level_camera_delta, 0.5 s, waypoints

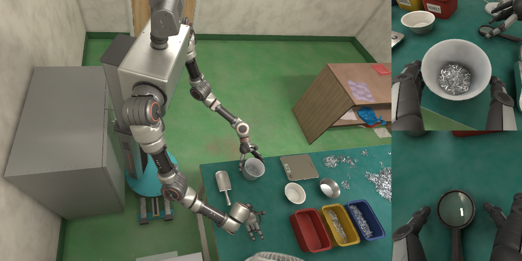R 490 1237 288, 60 80 7, 12 0 -99, 104, tips 0 -62 145, 23 102 129, 0 60 147, -23 102 129. L 502 1197 586, 35 61 -71, -90 0 -44, 126, tips 0 76 145, 23 -74 147, 0 -74 147, -23 -74 147. Base. Camera 2013, 11 82 55, 99 -14 0

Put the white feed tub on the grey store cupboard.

R500510500500500500498t500502500i500500500m500499500r500500500 L505507489500500500500t500499500i500501500m500501500r500501500 B500500500
